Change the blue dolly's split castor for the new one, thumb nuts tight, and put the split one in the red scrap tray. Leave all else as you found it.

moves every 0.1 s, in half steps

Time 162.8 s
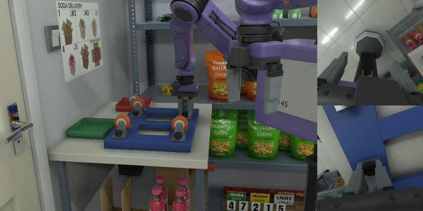C517 R524600556500600500409500540025e522494490 L544548409500600500453500588094e607490353

R502500502500636500500
R502500502500636500500e491512492
R502500502500636500500
R502500502500636500500e493510493
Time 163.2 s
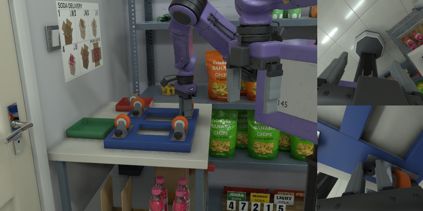C517 R524600556500600500469500595025e520496489 L544548409500600500453500588094e607490353

R502500502500636500500
R502500500500636500500e495508493
R502500500500636500500
R502500500500636500500e495508493
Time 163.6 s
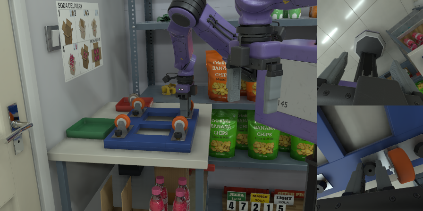C517 R524600556500600500550500587025e520497488 L544548409500600500453500588094e607490353

R502500500500612500500
R502500500500566500500
R502500500500526500500
hold
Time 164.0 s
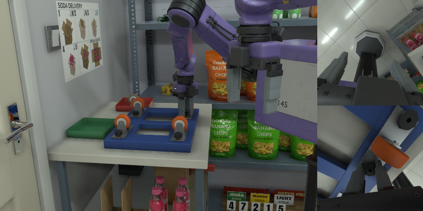C517 R524600556500600500585500552025e519497488 L544548409500600500453500588094e607490353

hold
hold
R502500500500500500510
R502500500500500500509
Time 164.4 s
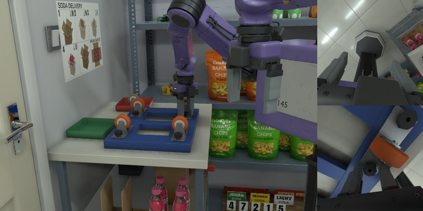C517 R524601556500600500585500552035e519497488 L544548409500600500453500588094e607490353

hold
hold
R498498500500476500500
R498498500500434500500e500498498
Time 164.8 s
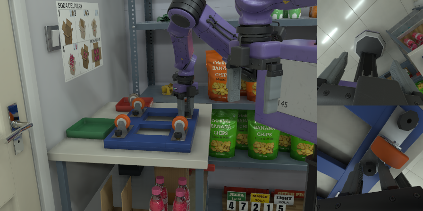C517 R524600556500600500581500558034e519497488 L544548409500600500453500588094e607490353

R500500500500398500500
R500500500500378500500e500498500
R500500500500374500500
R500500500500372500500e502496500
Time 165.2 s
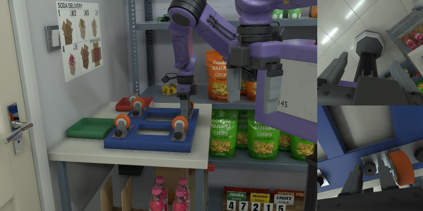C517 R524600556500600500522500598034e520497488 L544548409500600500453500588094e607490353

R500500500500372500500
R502500500500372500500e504494503
R500500500500374500500
R500500500500374500500e503492505
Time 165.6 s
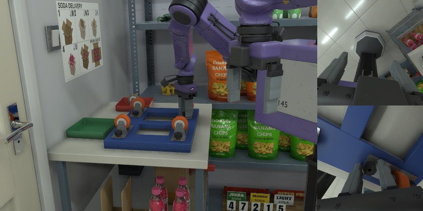C517 R524600556500600500446500584034e520495489 L545548409500600500453500588094e607490353

R500500500500374500500
R500500500500372500500e505492505
R500500500500372500500
R500498500500372500500e507492505
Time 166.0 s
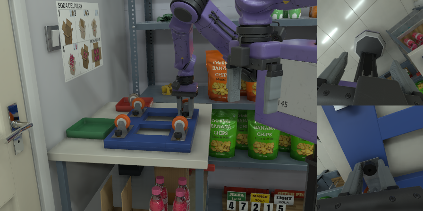C517 R524601556500600500402500522034e522494490 L544548409500600500453500588094e607490353

R500498500500372500500
R502500500500372500500e507490507
R500500500500396500500
R502500500500438500500
